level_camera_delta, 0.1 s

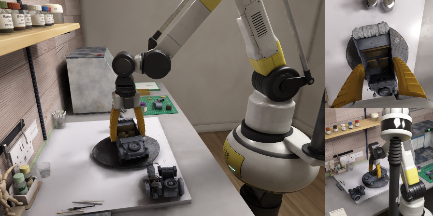R -118 402 750, 0 100 0, 94 0 35, 81. Camera 467, 0 36 93, 100 -1 0

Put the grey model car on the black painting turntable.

R500500500500500500515
